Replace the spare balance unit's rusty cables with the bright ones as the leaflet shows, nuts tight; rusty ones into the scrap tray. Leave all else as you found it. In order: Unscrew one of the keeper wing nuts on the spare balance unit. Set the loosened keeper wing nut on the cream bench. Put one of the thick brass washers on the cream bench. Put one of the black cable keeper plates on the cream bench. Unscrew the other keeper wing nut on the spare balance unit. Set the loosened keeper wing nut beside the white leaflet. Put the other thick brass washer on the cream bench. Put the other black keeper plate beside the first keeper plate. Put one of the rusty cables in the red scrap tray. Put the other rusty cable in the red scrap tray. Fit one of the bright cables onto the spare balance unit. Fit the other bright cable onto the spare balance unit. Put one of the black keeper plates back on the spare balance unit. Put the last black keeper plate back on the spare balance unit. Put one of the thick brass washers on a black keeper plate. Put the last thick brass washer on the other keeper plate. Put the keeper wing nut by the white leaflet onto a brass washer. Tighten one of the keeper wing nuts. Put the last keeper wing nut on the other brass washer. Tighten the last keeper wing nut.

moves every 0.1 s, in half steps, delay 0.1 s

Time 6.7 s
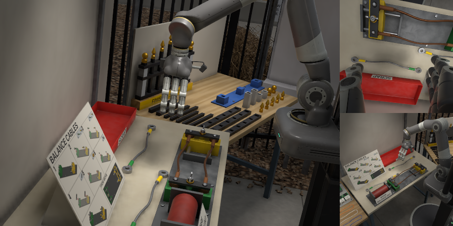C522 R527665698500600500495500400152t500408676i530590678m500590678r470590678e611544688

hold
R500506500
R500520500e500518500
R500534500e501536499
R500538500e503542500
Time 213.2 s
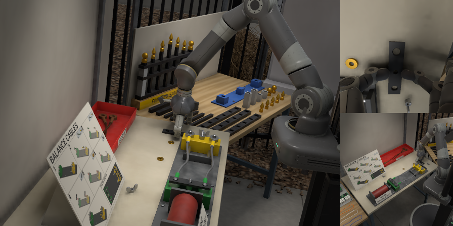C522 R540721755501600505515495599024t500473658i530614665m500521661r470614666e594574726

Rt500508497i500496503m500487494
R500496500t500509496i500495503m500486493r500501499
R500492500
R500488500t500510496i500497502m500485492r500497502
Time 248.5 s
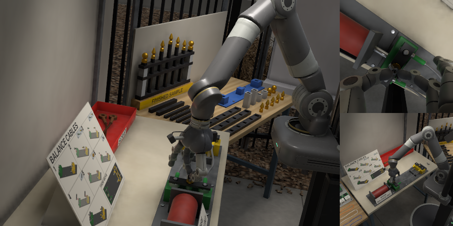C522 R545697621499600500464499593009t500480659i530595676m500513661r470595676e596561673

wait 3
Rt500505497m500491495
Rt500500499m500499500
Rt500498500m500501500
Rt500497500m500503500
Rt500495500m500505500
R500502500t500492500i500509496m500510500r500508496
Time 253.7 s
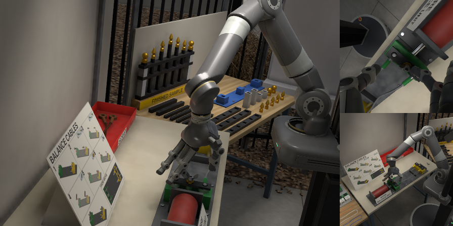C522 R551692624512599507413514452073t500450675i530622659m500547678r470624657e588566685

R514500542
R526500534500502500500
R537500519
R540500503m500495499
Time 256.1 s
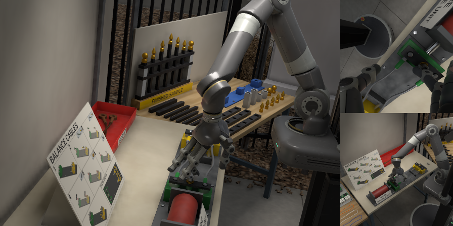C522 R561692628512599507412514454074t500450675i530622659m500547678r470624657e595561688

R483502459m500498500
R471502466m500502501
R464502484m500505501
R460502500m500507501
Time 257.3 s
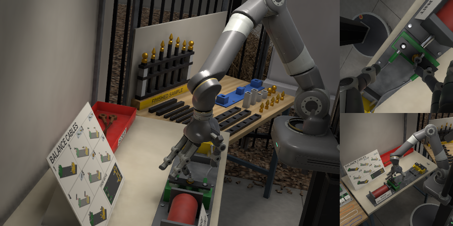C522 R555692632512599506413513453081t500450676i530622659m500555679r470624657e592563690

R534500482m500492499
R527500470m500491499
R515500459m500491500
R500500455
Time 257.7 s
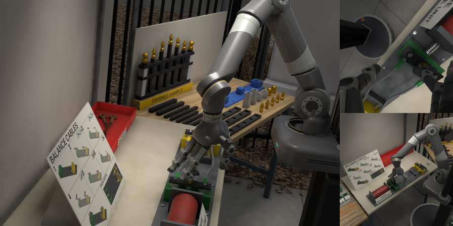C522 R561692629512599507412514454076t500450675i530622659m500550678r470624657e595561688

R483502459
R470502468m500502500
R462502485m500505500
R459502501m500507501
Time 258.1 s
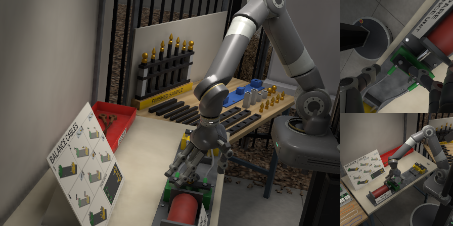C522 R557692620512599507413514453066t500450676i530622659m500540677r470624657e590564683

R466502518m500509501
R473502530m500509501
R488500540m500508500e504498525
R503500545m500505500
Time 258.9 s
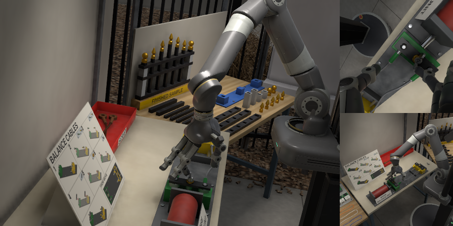C522 R554693632512599506413513453081t500450676i530622659m500555678r470624657e592563690

R534500482m500492500
R526500467m500490500
R512500457m500491500
R497500455m500494500
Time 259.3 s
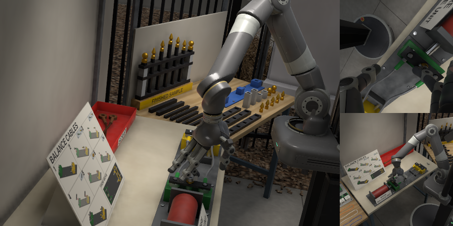C522 R561693628512599507412514454073t500450675i530622659m500547678r470624657e595561687

R482502460
R468502469m500503500
R461502487m500506500
R460502502m500508501
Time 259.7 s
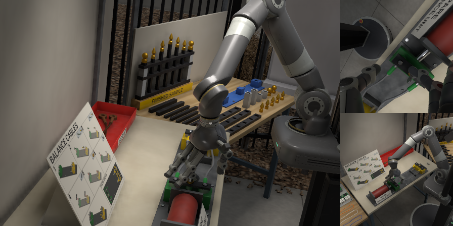C522 R557693620512599507413514453066t500450676i530622659m500540678r470624657e590564683

R478502507m500509501
R496500504m500508501
R503500503m500507500
Rm500506500
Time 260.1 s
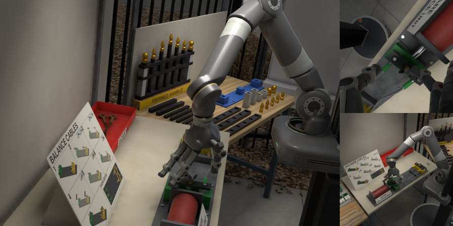C522 R553693621512599506413514453073t500450676i530622659m500546678r470624657e588566684

Rm500505500
hold
R500500500500504500500m500503500
R498500496500524500500e499502501
R498500490500548500500
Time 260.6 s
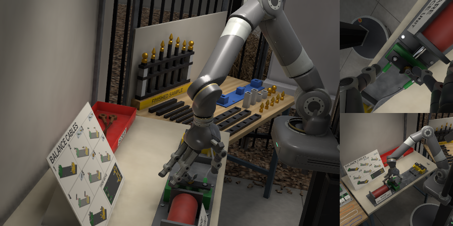C522 R553693621512599506412514454076t500450676i530622659m500549678r470624657e588566684

R496500486500558500500m500502500
R496502486500558500500m500501500
R495502488500558500500
R492502491500558500500
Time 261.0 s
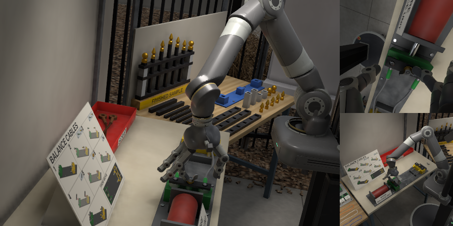C522 R553693618514599501401514491075t500450676i530622659m500549678r470624657e588565682

R491502492500558500500m500501500e504496498
R490500494500560500500
R490500494500560500500m500501500
R490500496500558500500m500501500
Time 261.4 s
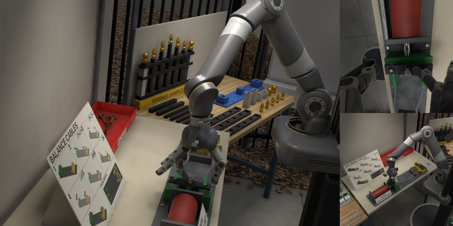C522 R551693615513599495407514534075t500450676i530622659m500548678r470624657e590564680

R491500498499560499500m500501500
R490500499499560499500
R490500502500560500500
R492500503500562500500
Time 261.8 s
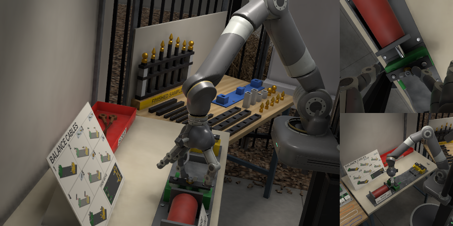C522 R548693613510599490427514566074t500450676i530622659m500548678r470624657e592563678

R493500505501562499500
R493502507501562499500e512492492
R496502507501562499500
R499500510500562497500
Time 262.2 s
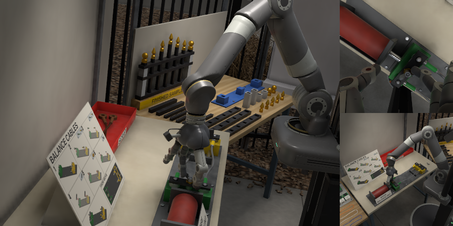C522 R543693612504599486467514593073t500450676i530623659m500546678r470624657e595561676

R502500510500562497500m500504500
R504502511501562499500m500505500
R506502511501564499500
R509502511501560496500m500507500
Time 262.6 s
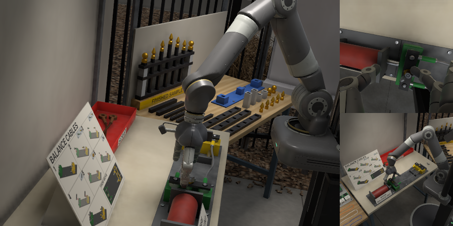C522 R540693613498599485504515599071t500450676i530623659m500545678r470624657e598559673

R516502506501540496500m500508500
Rm500510500
hold
Rm500512500
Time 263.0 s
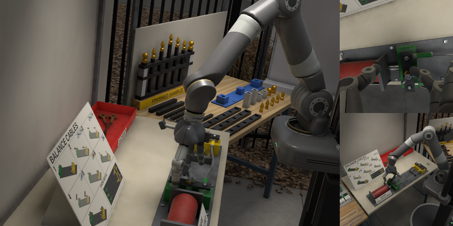C522 R537693616493599487534515593069t500450676i530623659m500543678r470624657e600558670

R524502497t500505494i500502498m500503494
R514502499t500510489m500492483
R503500500t500513483m500491483
R497492500t500512487m500490489
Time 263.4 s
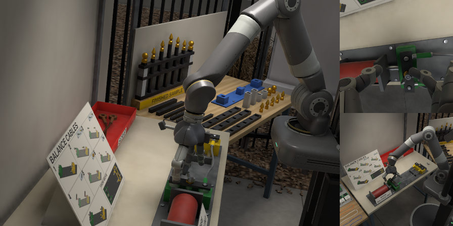C522 R537694616494599487534514593056t500457669i530622660m500537667r470624657e600559670

R489488501m500497496
R492476501t500504496m500496499
R499462507t500502499
R509464535t500499504
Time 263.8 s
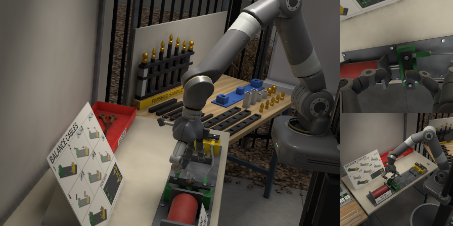C522 R536689616495599487536514592039t500468656i530622660m500531660r470624657e600558670

R515478564501498499500t500496507i500501499m500492498r500498502
R520494592503494497500t500502500i500503497m500499500r500500499e531484538
R525506610505494497500t500502498i500504496e531484541
R526512619504496498500t500503497m500503501r500502498
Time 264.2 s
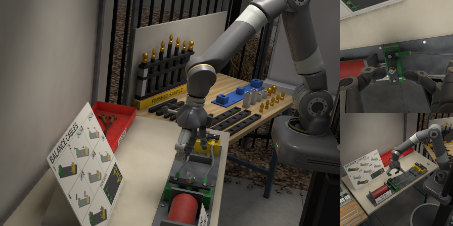C522 R540686632496599489534512593036t500467660i530621661m500526659r470622659e608554677

R527512617504496498500r500505496
R528512619505494497500r500505496
R527510620505494497500
R527510620505496497500
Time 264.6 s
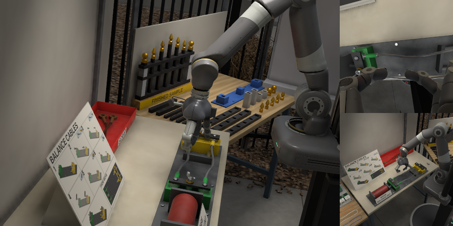C522 R545688659497600491530509595036t500469658i530621660m500528660r470625657e615551684

R527512620507496498500
R527512620507494498500
R528512619505494497500
R527510620505496497500
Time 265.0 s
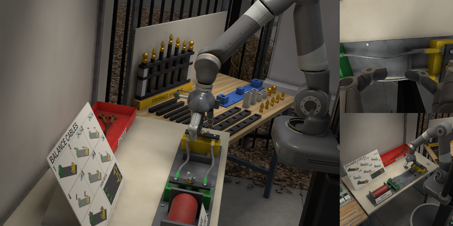C522 R551690683498600494527506596036t500469658i530621660m500528660r470624658e620550689

R527510620507496498500
R527512620507494498500
R527512620507494498500
R526510619506496500500e498508538
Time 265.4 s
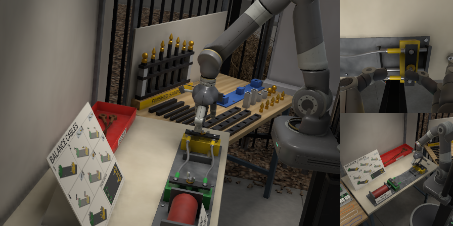C522 R557693714500600498522502597036t500469658i530621660m500528660r470624658e620550695

R526510619506496500500e497510543
R527512620507496498500e493512544
R527512617507496498500
R527518612506496500500
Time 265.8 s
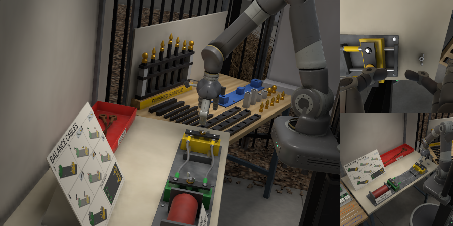C522 R563696741501600501519498598036t500469658i530621660m500528660r470624658e619552705

R525528602506496500500
R516544573506496500500
R507556541
R501548517
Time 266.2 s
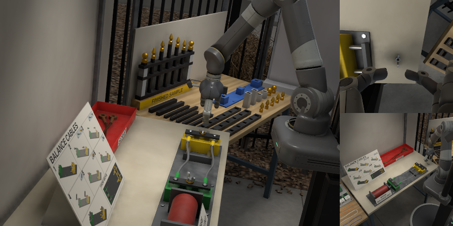C522 R568704760501600504515496599036t500469658i530621660m500529660r470624658e615557716

R500534506
R501516499
R500504497
hold
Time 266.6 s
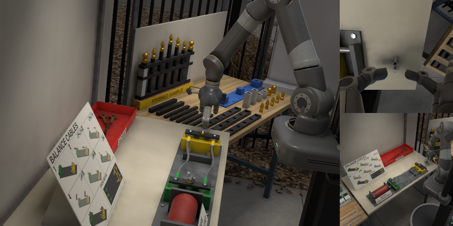C522 R568710761501600505516495599036t500469658i530621660m500529660r470624658e611561721

hold
R500512500t500504500i500504496m500496500r500501499
R500526500500498500500t500505500m500495500
R500534500m500495500
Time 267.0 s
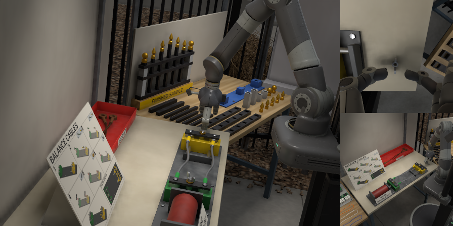C522 R568712761501600505515495599034t500470658i530621660m500527660r470623658e610561721

R500536500t500504500i500504496m500495500
R501530499m500495500
R500524500t500503500m500495500
R500514500t500503499m500495500
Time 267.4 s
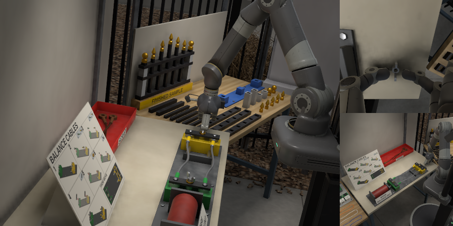C522 R568719761501600505515495599024t500474658i530620661m500522660r470623659e606565724

R500506500t500504499m500495500
Rt500504499m500495500
Rt500504500m500495500
Rt500504500m500495500
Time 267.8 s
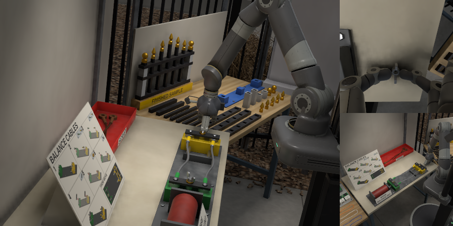C522 R568721762501600505515495599014t500478658i530620661m500515660r470623659e605567725

Rt500501500m500501500
Rt500502498i500503497m500495497r500501499
R500500500i500502499r500499501
R500498500t500503498i500501499m500494497r500498502
Ri500500499m500495498r500498502
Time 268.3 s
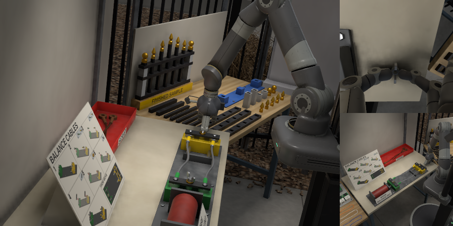C522 R568721762501600505515495599011t500479657i530620661m500514659r470622660e605566725

R500498500i500498502m500495498r500498502
R500496500t500504499i500494504m500494498r500497502
Ri500493506m500493497r500497502
R500496500t500505498i500497502m500492497r500497502
